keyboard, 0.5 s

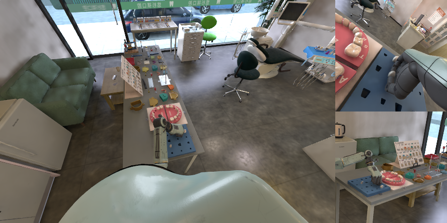R 70 838 432, 0 100 0, 98 0 18, 3, tips 22 39 127, 24 70 129, 8 53 86, -13 48 76. Base. Head -35 52. Camera 835, 0 78 62, 100 0 0

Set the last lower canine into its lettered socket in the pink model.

> d1 r28 w2 x3 thumb 0 1 -1 index 1 -2 -1 middle 0 0 -7 ring 0 1 -4
